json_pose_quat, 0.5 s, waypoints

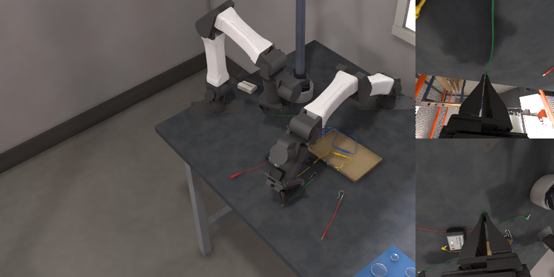R 185 -124 91, -17 10 -98, -87 46 19, 6. L 523 -70 36, 42 -33 -85, 70 71 7, 4. Camera 1558 -123 1343, -70 -11 -70, -6 99 -9
{"right": {"position": [0.185, -0.124, 0.091], "rotation": [0.047, 0.511, -0.854, -0.084], "gripper": 0.006}, "left": {"position": [0.523, -0.070, 0.036], "rotation": [0.267, 0.375, 0.885, -0.073], "gripper": 0.004}}

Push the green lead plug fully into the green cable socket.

{"right": {"position": [0.215, -0.110, 0.097], "rotation": [0.082, 0.253, -0.954, -0.138], "gripper": 0.000}, "left": {"position": [0.513, 0.004, 0.153], "rotation": [0.354, 0.500, 0.784, 0.100], "gripper": 0.000}}
